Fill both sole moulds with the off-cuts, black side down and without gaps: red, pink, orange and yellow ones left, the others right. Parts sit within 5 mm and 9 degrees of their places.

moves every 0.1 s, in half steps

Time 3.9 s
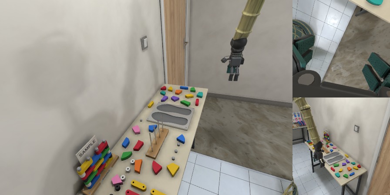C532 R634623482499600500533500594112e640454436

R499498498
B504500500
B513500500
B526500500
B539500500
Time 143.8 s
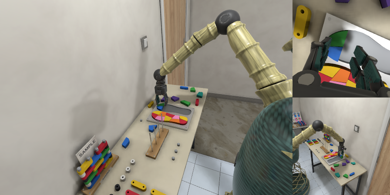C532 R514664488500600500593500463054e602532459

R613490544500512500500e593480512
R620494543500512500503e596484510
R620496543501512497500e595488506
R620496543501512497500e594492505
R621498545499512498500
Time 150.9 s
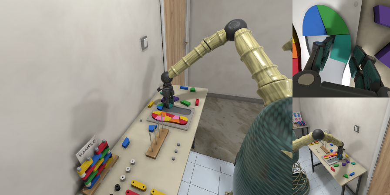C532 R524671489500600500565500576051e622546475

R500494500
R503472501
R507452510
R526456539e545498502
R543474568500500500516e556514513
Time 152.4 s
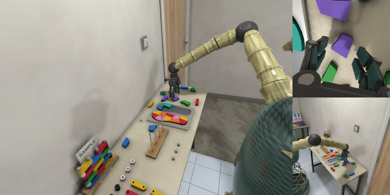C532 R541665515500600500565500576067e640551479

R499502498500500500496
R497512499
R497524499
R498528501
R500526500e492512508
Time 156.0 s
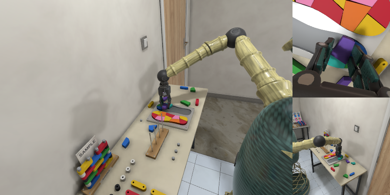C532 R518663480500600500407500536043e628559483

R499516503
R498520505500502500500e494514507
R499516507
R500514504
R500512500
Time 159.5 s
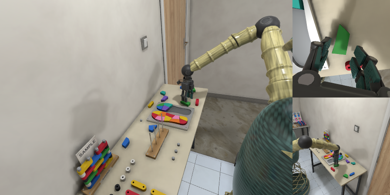C532 R562665494500600499579500561055e664547473

hold
hold
R499514498500500500497
R499528498
R499534498
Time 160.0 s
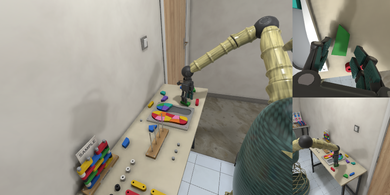C532 R562668494500600500580500561055e662548474

R500532500e491514510
R500522500
R500512500
R499504498500500500478
hold
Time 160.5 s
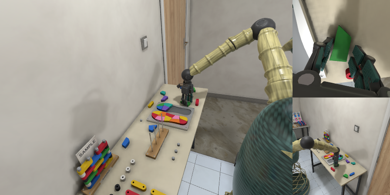C532 R562673494500600500580500560040e661550475

hold
R500494500
R499472498
R496448495500498500500e519486487
R480440485500490500500e506484489
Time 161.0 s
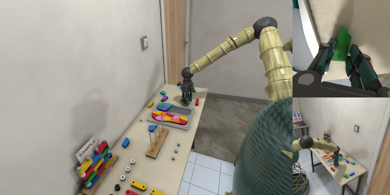C532 R562667494500600500579500561034e663548474

R459448472500478500500e483482492
R436466458500466500500e454484499
R423482449500458500500e436488504
R422494447498458501500e432494508
R431500452498462501500e435498507
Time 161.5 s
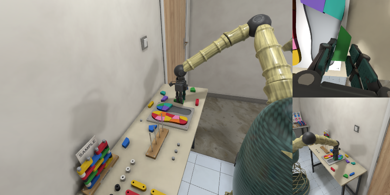C532 R548659484500600501560499580033e650544473

R440504459498466501500e443500505
R446504462499470503500e450504505
R456508469499476503500e459504505
R466512478500480500500e465506505
R476514486500486500500
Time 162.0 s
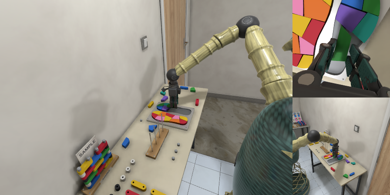C532 R533661474500600500536500593033e636544474

R485514491
R493506494499498503500
R498502496
hold
hold
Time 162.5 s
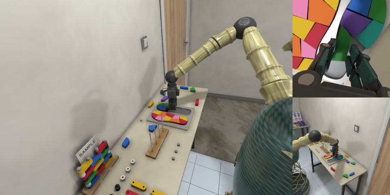C532 R531663472500600500531500595033e634545475

R502510499500498500500
R502520499500496500500
R500522500
R497516503
R498512501
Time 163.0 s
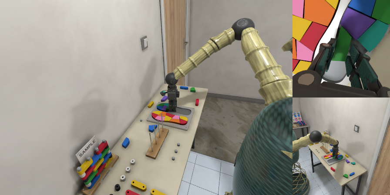C532 R531667473500600500529500596033e632547476

R499512498
R499512498
R499512498
R499510498
R499506498
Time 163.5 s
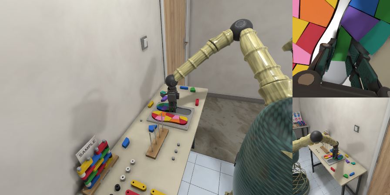C532 R530671473500600500529501596033e631547476

Re499504503
R499500498502500499512
hold
hold
hold
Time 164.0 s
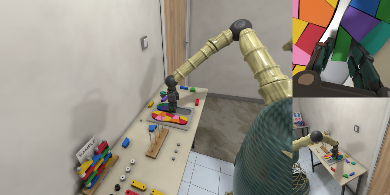C532 R530671472500600500529500596045e630547476

R500496500
R497476499500502500500
R488456497500508500500e508486492
R464458488500530500500
R439476481500552500503
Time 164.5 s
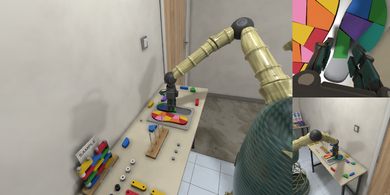C532 R527664472500600500539500592045e629544474

R423490475500564500500e413468466
R420492472502570499506e407472462
R424494466503572501500
R426496461501572502503
R431496452501574502500e415470446
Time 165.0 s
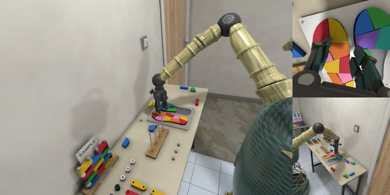C532 R507663463500600500586500550054e604535463

R437498447501574502504e419470440
R447500440501572502500e423468434
R452500436501572502503e427468429
R458498435501568502500e435470428
R467500436500560500504e443474429
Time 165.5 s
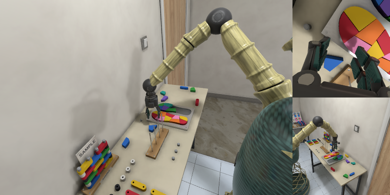C532 R494663449500600500600500491061e583527444

R474502441500552500500e452478436
R479504448501546502500e460482443
R483504457501536502500
R487504466500530500500
R491506475500522500500
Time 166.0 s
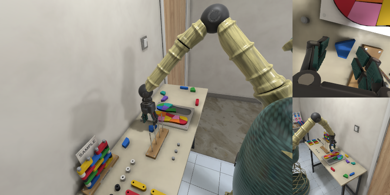C532 R487664434500600500585500447064e573522429

R495508483500514500500
hold
hold
R500500500
hold
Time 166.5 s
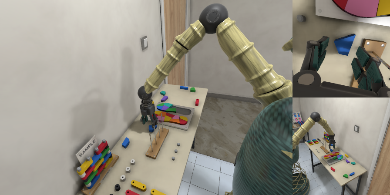C532 R487665432500600500582500442064e570522427

R499502498500500500496
R502514499
R504526500
R504532500
R502530499e489516509
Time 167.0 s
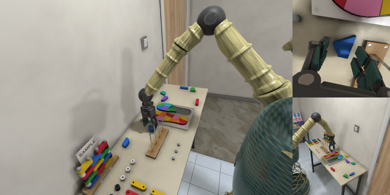C532 R487670432500600500582500442060e568524427

R500522500e491512509
R500512500500500500478
R500504500
hold
hold
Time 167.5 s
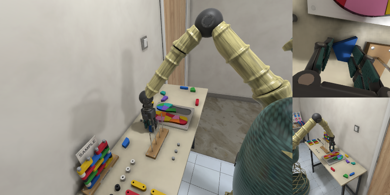C532 R487673432500600500582500442045e567526428

R500496500
R500472500
R503446501500498500500
R511432510500480500500
R521436523498460501500e570484544
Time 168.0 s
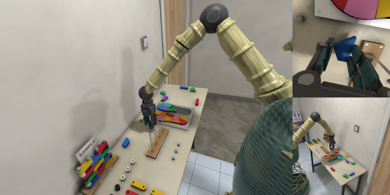C532 R488665433500600500583500444041e573521428

R532450534497442499500e577498566
R541466543499430498500e579510575
R541476543500424500500e574518574
R541484543500424500500e572524573
R544490544499424498500e571530571
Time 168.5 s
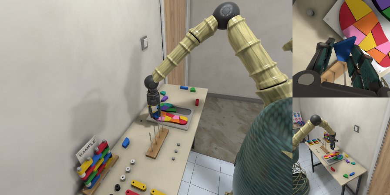C532 R498654444499600500600501508041e594524447

R542494545499422498500e569536568
R541494543499422498500e568538564
R543496542499424498500e568538560
R543500542500424500500e566540556
R544502544498422501500e566542552
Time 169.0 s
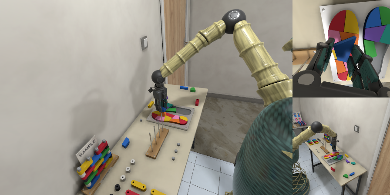C532 R510653456500600500569500572041e613534464

R542500545499422498500e565544548
R541502543499422498500e563546544
R541504543500422500500e561544539
R541504543500424500500e559544535
R543506542499424498500e558546531
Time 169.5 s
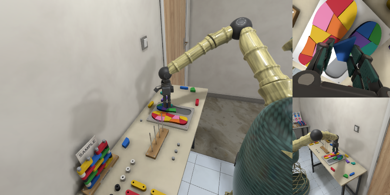C532 R521653468500600500503500600041e630546476

R540510541499426498500e554544529
R537512538500432500500e550540524
R534512533500438500500e544536520
R529516526500446500500e535534515
R524518524500454500500e528530514
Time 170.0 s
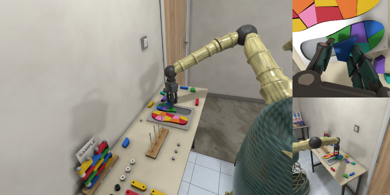C532 R531656478500600500445500584041e643557482

R520520520500464500500
R515522515500472500500
R510522509500482500500
R504518505502490499500
R500512500
